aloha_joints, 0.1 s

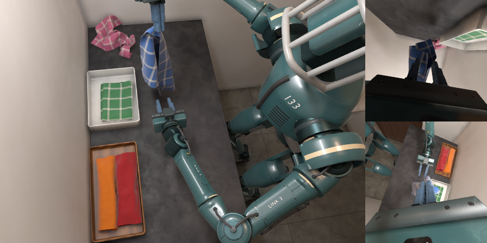R joints 102 45 -56 81 119 -109 -68, 452 -199 448, 0 54 -84, 85 45 28, 3. L joints 76 28 -96 98 -52 16 124, 450 -112 158, 8 -94 -35, 100 8 1, 30. Torso joints 324. Camera 511 372 1063, -12 -40 -91, -99 15 6
[1.334, 0.484, -1.681, 1.705, -0.904, 0.280, 2.161, 0.27, 1.777, 0.790, -0.978, 1.422, 2.084, -1.897, -1.189, 0.03, 0.324]

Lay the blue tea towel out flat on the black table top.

[1.335, 0.464, -1.685, 1.690, -0.904, 0.275, 2.163, 0.27, 1.778, 0.790, -0.978, 1.422, 2.084, -1.897, -1.189, 0.05, 0.324]
